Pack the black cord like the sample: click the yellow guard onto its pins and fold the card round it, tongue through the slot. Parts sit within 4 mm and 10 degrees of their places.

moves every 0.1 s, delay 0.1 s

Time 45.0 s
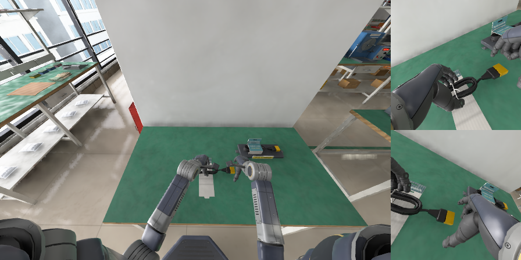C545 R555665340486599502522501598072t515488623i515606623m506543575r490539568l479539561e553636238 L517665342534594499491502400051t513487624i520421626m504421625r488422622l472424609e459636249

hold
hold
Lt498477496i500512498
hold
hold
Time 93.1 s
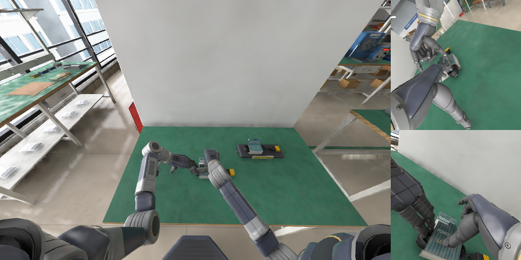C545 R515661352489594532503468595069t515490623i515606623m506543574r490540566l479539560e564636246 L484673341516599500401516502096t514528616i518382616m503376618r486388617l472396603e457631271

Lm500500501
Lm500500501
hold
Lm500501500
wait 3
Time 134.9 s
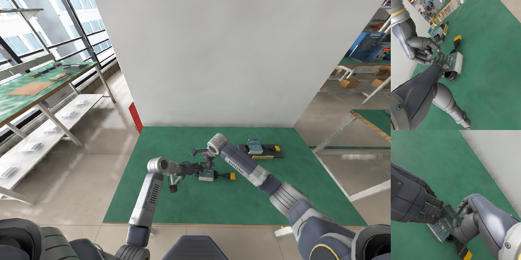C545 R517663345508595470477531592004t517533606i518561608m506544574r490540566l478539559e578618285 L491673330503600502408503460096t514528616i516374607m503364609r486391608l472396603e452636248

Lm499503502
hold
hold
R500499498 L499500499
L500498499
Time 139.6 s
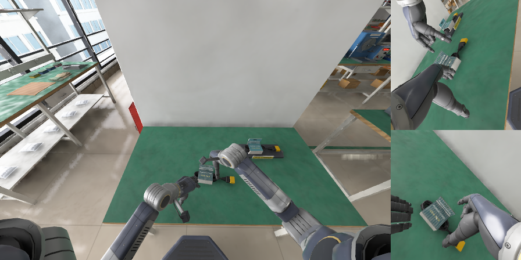C545 R527651335495600492485508599072t515488623i515606623m506544574r490540566l478539559e582628260 L491663309505600505428507431096t515512623i521394624m504397626r488393621l472396603e431632225

R514494487509504503500e491511456 L488486503504502496500
R514492486510505503500e500504459 L488485503504502496500e494497494
R516491484510505503500e516494464 L487483501504502496500
R517492483510505503500e531484469 L486482501505502495500
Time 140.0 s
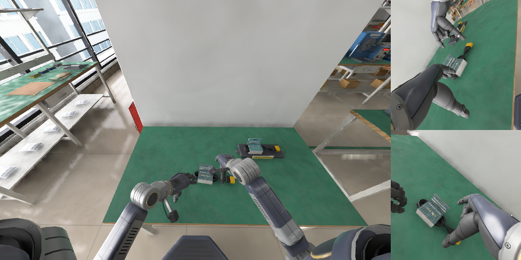C545 R532648330491599505491494599072t515488623i515606623m506544574r490540566l478539559e583630241 L487657310511599509427514433096t515512623i521394624m504394625r488393621l472396603e429631222

R517494482510505503500e539477471 L485482502505502495500
R513495484508504503500e535476475 L486484502504502496500
R510496487506503503500e525479481 L489486502503501496500
R506497491504502502500e514486488 L492491501502501497500
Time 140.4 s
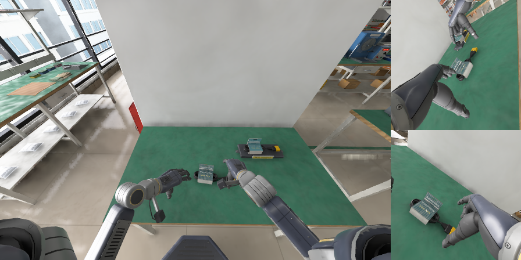C545 R538645324488597520499480598072t515488623i515606623m506544574r490540566l478539559e597621230 L481650312518597516426524436096t515512623i521394624m504394625r488393621l472396603e429630219

Re506495495 L496496500
hold
hold
hold
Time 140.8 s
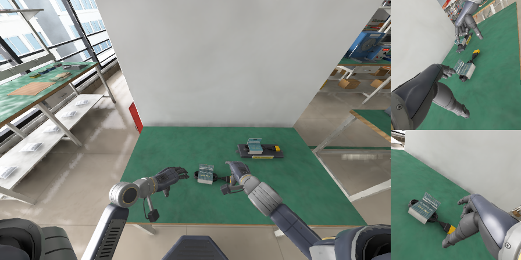C545 R539645322487597522500478597072t515488623i515606623m506544574r490540566l478539559e599619229 L479648312520597517427526437096t515512623i521394624m504394625r488393621l472396603e429630219

hold
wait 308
Lt500502499i500502501
Lt499511495i500503501
Lt498514494i500501501
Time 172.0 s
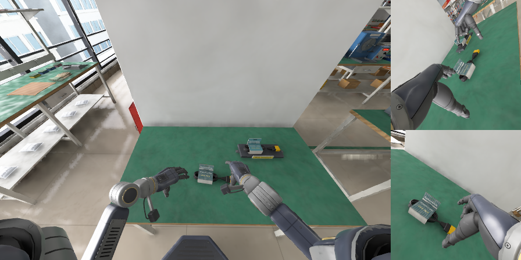C545 R539645322487597522500478597072t515488623i515606623m506544574r490540566l478539559e598619229 L479648312520597517427526437096t515515622i521396625m504394625r488393621l472396603e429630219

Lt498512495i500499500
Li500498499
Lt500506497
hold
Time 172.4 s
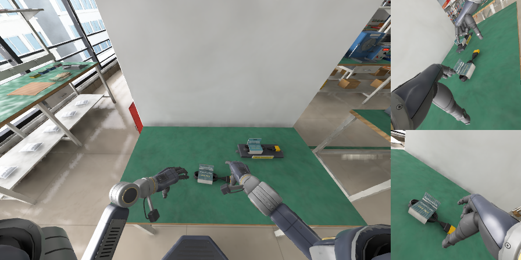C545 R539645322487597522500478598072t515488623i515606623m506544574r490540566l478539559e598619229 L479648312520597517427526437096t514525618i521394624m504394625r488393621l472396603e429630219

Li500502501
Li500504501
Li500502500
Li500499500
Li500502501
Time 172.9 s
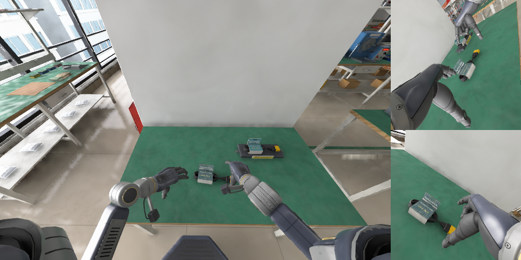C545 R539645322487597522500478598072t515488623i515606623m506544574r490540566l478539559e598619229 L479648312520597517427526437096t514525617i521396625m504394625r488393621l472396603e429630219

Li500502501
Li500498499
hold
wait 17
R500502500499501500500t500505501i500488502e502498503 L505506503500502501500
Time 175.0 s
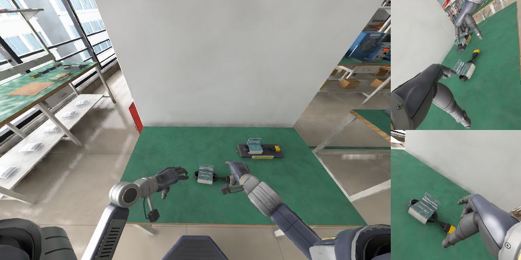C545 R539645323487597522500478598071t515488623i515605624m506544574r490540566l478539559e598619229 L480648312520597516426526437096t514526617i521398625m504394625r488393621l472396603e429630219

R502505502498502500500t500511501e504497507 L512512508499505502500
R504510505497502500500t500508501e507497511 L520519513498509503500
R506514507495503501500t499506500e508496515 L525525517497511504500
R507517509494504502500i500496500e508496517 L528527518497512504500
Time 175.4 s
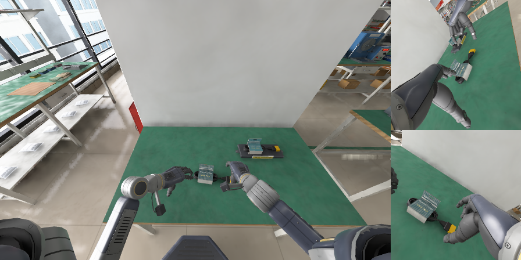C545 R541649324487598517503483598056t515498624i515594625m506544574r490540566l478539559e601618234 L487657318517598511419520446096t514526617i521398625m504394625r488393621l472396603e436634230

R508518510493505502500t500508501i500491501m500500498r500500498l501501499e502500515 L527526517498511504500
R507519510493505502500t500501500i500501500m500499500r499500500l501500500e496505511 L519523512499508503500
R507519509493505502500r500500501e493506509 L511520506500505501500
R506517508494505501500m500500501r500500501l500500501e494505508 L504516501500502500500
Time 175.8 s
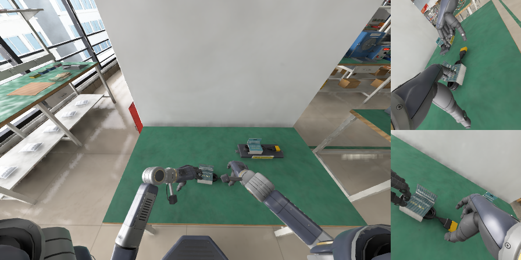C545 R544659329484599507512495599052t515501625i515593625m506543574r490540566l479539559e600619239 L496668323514599507411515457096t514527617i521398625m504394625r488393621l472396603e444636238

R505515507495504501500i500501500e495504508 L500513499
R504511505497503501500 L498510499
R503506503498502501500 L498508498
L498508498m500500501
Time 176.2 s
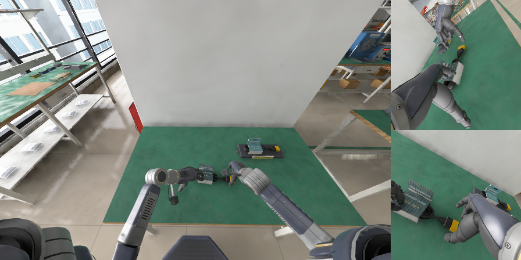C545 R546663331483598503516500599053t515500624i515593626m506544574r490540566l479539560e599620241 L496671323515598508412517457096t514527617i521397625m504393624r488393621l472396603e444636238

R500501501
hold
hold
R500503500t500504500i500497500 Li499496498
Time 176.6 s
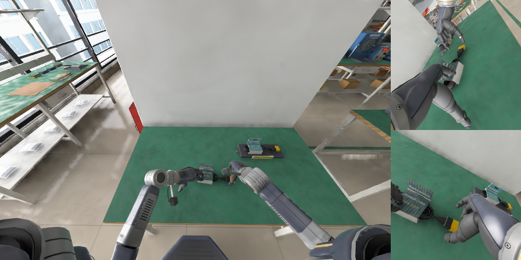C545 R546663332483598503516500599053t515500624i515593626m506544574r490540566l479539560e599620242 L496671323516598509412519457096t514527617i521397625m504392624r488393621l472396603e444636238

R500507499t500505500i500496500
R500509499t500505500i500496500 Lm500501501
R500510500t500505500i500496500
R500511500t500505500i500496500
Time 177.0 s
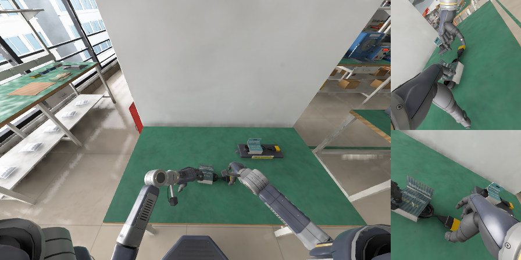C545 R546668332483598503516500599044t515507624i515588626m506544574r490540566l479539560e598621241 L496671323517598509412519457096t514527617i520397625m504392624r488393621l472396603e443636238

R500511500t500504500i500496500 Li500496499
R500511500t500504500i500496500 Li501496499
R500510500t500504500i500496500 Li501496499
R500510500t500504500i500496500 Li501498499
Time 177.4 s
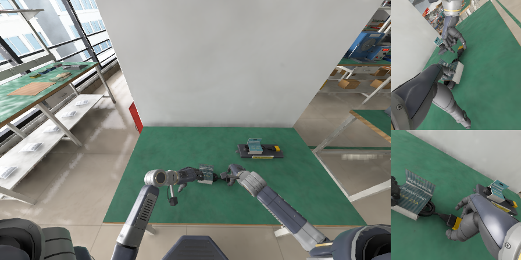C545 R546672332483598503516500599037t515511624i515583626m506544574r490540566l479539560e598621240 L496671323516598509412519457096t514527617i521393624m505392624r488393621l472396603e444636238

R500508500t500503500i500495500 Li501500500
R500505500t500503500i499495500 Li500501501
Rt500503500i499495500 Li499503501
Rt500504500i500495500 Li499501500
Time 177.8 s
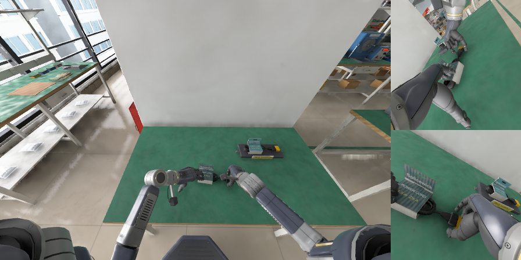C545 R546674332483598503516500599030t515516624i515576626m506544574r490540566l479539560e597622240 L496671323516598509412519457096t514527617i521396625m505392624r488393621l472396603e443636238

Rt500504500i500494500 Lm500501500
Rt500504500i500494500 Li500496498
Rt500504500i500494500
Rt500504500i500494500
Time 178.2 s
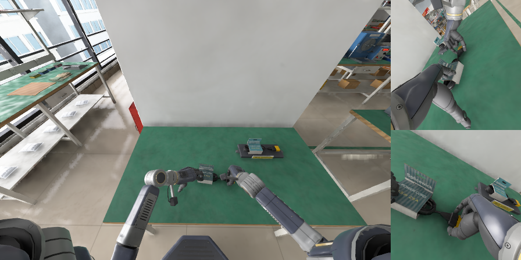C545 R546674332483598503516500599022t515520625i515569626m506544574r490540566l479539560e597622240 L496671323516598508412518457096t514527617i521397625m505392623r488393621l472396603e443636238

Rt500499500i500494500
Ri500494500 Li499496499m500501501
Rt500505499i500495499
R500500499t501514498i501491497m500500498r500500497l500500498 Li499496498
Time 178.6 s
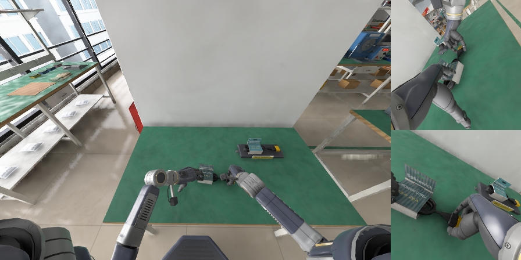C545 R546674332483598503516500599021t515519624i515566626m506544574r490540566l479539560e597622240 L496671323516598508412518457096t514527617i521394624m505391623r488393621l472396603e444636238

Rt501520496i502485495m500500497l501500497 Li499497499m500501501
R499499498t502519496i503484495m500500497r500500497 Li500501500
R499499497t502519496i503482495m500500497r500500497l501501497 Li501504502
R499499497m500500497r500500497
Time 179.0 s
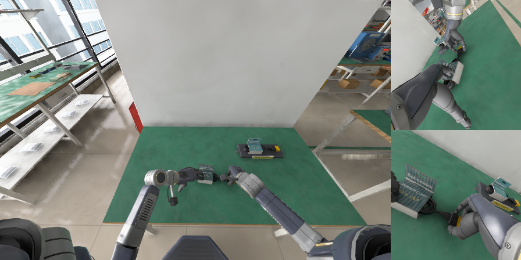C545 R546674331483598503516500599018t515522624i515566626m506544570r490540562l479540556e597622240 L496671323516598508412518457096t514527616i521394624m505392623r488393621l472396603e443636238

R499499497m500500497r500500497l500500498 Li502504502m500500501
R499500498t501518496i503481494m500500497r500500497l500500498
R499500498
Rm500500497r500501497l500501498 Li499500500
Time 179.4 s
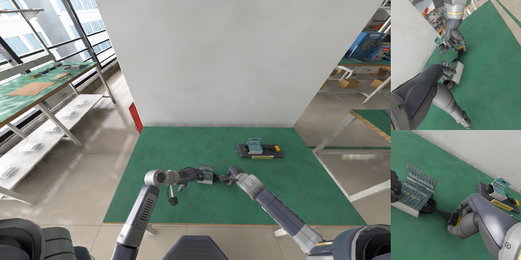C545 R546674330483598503516500599018t515522624i515567626m506544567r490540559l479540554e597622239 L496671323516598508412518457096t514527616i523397625m505391623r488393621l472396603e443636238

Li497497499
Rm500500497l500501498 Li496494498
Li495494497
R499500499500499500500m500501498r499501499l500501499 Li496494497
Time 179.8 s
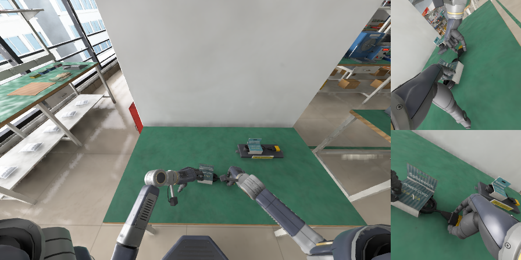C545 R546674330483598503516500599018t515522624i515567626m506544564r490541557l478541551e597622239 L496671323516598508412518457096t514527616i519394624m504391623r488393621l472396603e443636238

Li498496498
Rt500513497i502486496 Li502496499
Rt500505499i501495499r501500500 Li505496499
Rt500499500i500501500m500499501l500499500 Li505498499m500501500
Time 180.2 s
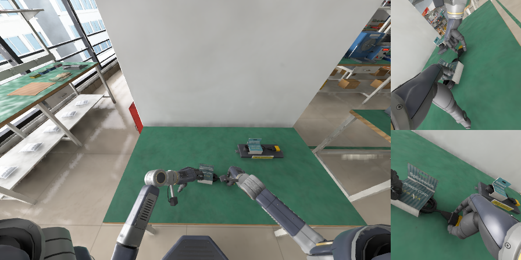C545 R546674330483598503516500599020t516522624i515568626m506545563r490542556l478542551e597622239 L496671323516598508412518457096t514527616i521390622m505391623r488393621l472396603e443636238

Rt500498500i500502500 Li503503501
Rt500497500i500503500r500499500 Li500503501
Rt500496500i500503500 Li498501500m500501501
Rt500489500i501513499m500499505r499500503l500500501 Li496497499
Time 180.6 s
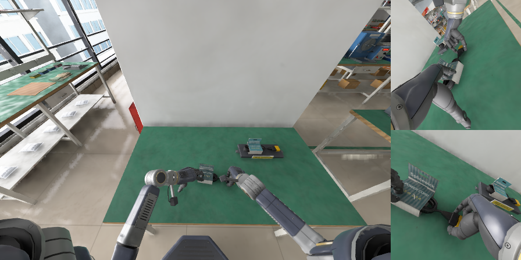C545 R545674330483598503515500599024t515519624i515571626m506544563r491541556l478541551e597621239 L496671323516598508412518457096t514527616i523396625m504391622r488393621l472396603e443636238

R500499500t500482500i501519499m500499507r500499504l501499505 Li495496498
Rt500477500i500524500m500499507r500499507 Li495496498
Rt500479498i500520499m500501505 Li496496499
Rt500486498i500515498m500501504r500500504l500500502 Li498496499
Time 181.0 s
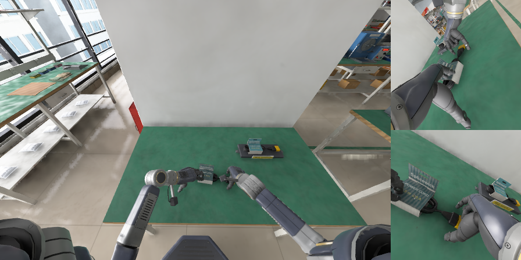C545 R545674330483598503515500599065t515492624i515600625m506543572r490540564l479540556e597622239 L496671323516598508412518457096t514527616i518392623m504390622r488393621l472396603e444636238

Rl500500502 Li501498500
Rr500500502 Li504503502
Rl500500502 Li505504502m500501501
Li505504502
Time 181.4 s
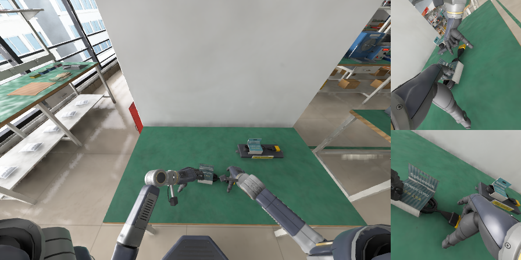C545 R545674330483598503516500599072t515487623i515605624m506544574r490540566l478540558e597622239 L496671323516598508412518457096t514527616i521392623m505390622r488393621l472396603e444636238

Rl501499502 Li504504502
Li501504502
Li497503501
Li496500500
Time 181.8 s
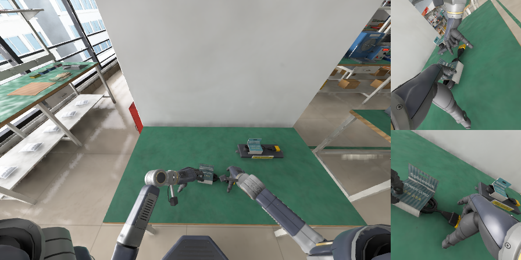C545 R545674330483598503516500599072t515487623i515606624m506544574r490540566l479539560e597622239 L496671323516598508412518457096t514527616i523397625m505390622r488393621l472396603e444636238

Li495497499
Li495495498
Li495494498
Li496495498
Li498497499
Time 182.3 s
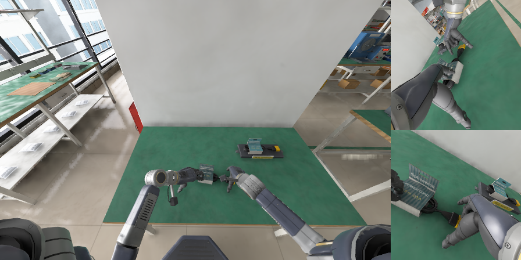C545 R545674330483598503516500599072t515487623i515606624m506544574r490540566l479539560e597622239 L496671323516598508412518457096t514527616i518391623m504390622r488393621l472396603e444636238

Li501499500
Li505504502m500501501
R500499499 L500503499i505507503
R500491499 L501497499i504507503
R500481499 L501491499i503507502m500501500
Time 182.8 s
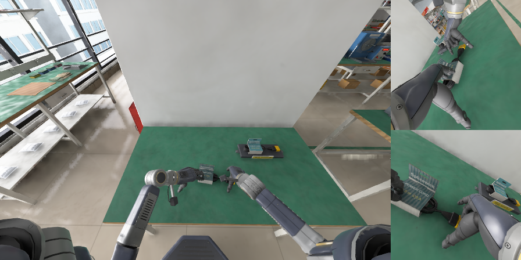C545 R545674330483598503516500599072t515487623i515606624m506544574r490540566l479539560e598621239 L496671323516598508412517457096t514527616i523395624m504390622r488393621l472396603e444636238

R503471498501499499500 L501487500i500503501
R507466495503498499500 L499486499i498497499
R515466491506496498500 L493488497i497497499
R523468487509494497500e531468480 L485488496501500499500i498497499
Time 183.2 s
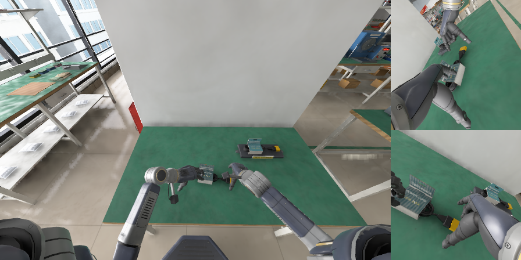C545 R549659328485599507512495599072t515487623i515606624m506544574r490540566l479539560e603617236 L495666323514599507411516457096t514527616i522397625m505391622r488393621l472396603e445636238

R528470485511493497500e541450478 L475484495i499497499
R528473484511493497500e540440478 L468480494501501498500
R520481487508494498500e526452482 L466479494501501498500
R511489492505496500500e512471488 L468481494501500498500
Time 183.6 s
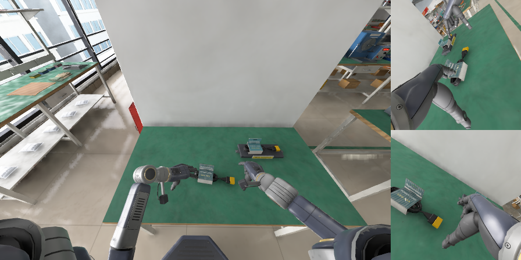C545 R560649323488597519503481598072t515487623i515606624m506544574r490540566l479539560e617595227 L485659321517598508411519458096t514527616i521394624m505391622r488393621l472396603e444636236

R505494497e505487494 L476486495
Re502496499 L485491496500500499500
L493496498
R499500499
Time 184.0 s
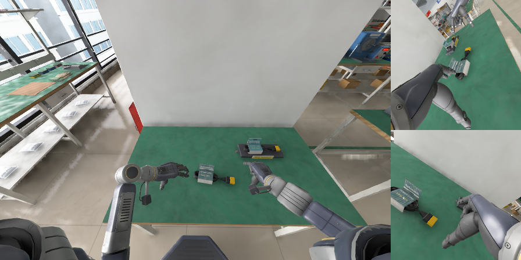C545 R562646322487597522501478598072t515487623i515606624m506544574r490540566l479539560e619591226 L476653320519598509412521457096t514527616i521394624m505391622r488393621l472396603e445636236

hold
hold
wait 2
R499499499 L499499500
hold
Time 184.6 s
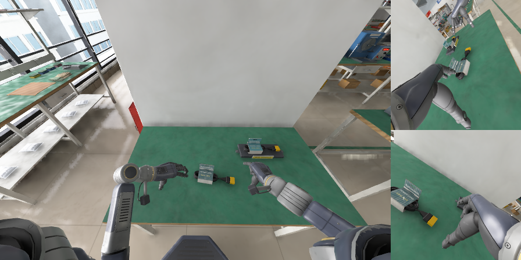C545 R562646322487597522501478598072t515487623i515606624m506544574r490540566l479539560e619591226 L476653320518598509412521458096t514527616i521394624m505391622r488393621l472396603e445636236

hold
R499500499 L499500499
hold
hold
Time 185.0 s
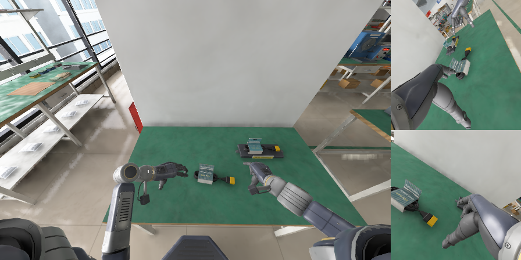C545 R561646322487597522501478598072t515487623i515606624m506544574r490540566l479539560e619592226 L476653320518598509412521457096t514527616i521394624m505391622r488393621l472396603e445636236

hold
hold
hold
hold
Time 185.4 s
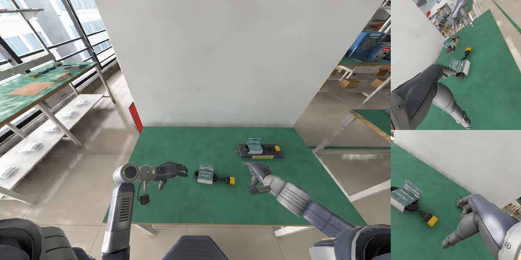C545 R561647322487597522501478598072t515487623i515606624m506544574r490540566l479539560e619592226 L476653320518598509412521457096t514527616i521394624m505391622r488393621l472396603e445636236

done
